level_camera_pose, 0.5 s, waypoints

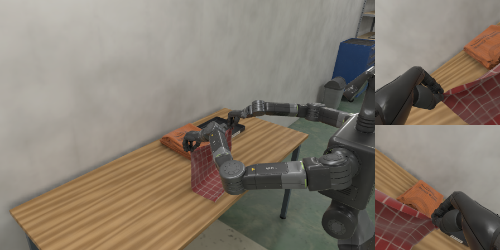R 261 745 1542, -22 96 19, -71 -29 64, 0, tips 14 42 124, 21 50 126, 4 48 126, -13 47 121, -28 49 109. L 29 745 1286, -21 96 19, 71 29 -65, 0, tips 15 -37 125, 21 -51 126, 5 -48 125, -13 -47 121, -28 -49 110. Base. Camera 992, 1 43 90, 100 -2 0
R565686636478596519429471564000t500500500i500500500m500500500r500500500l500500500 L507686571479596519571529435000t500500500i500500500m500500500r500500500l500500500 B500500500

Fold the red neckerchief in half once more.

R561695639478596519429471564000t507538478i497477488m501488493 L503695575479596520571529436000t506461478i497524488m500511494
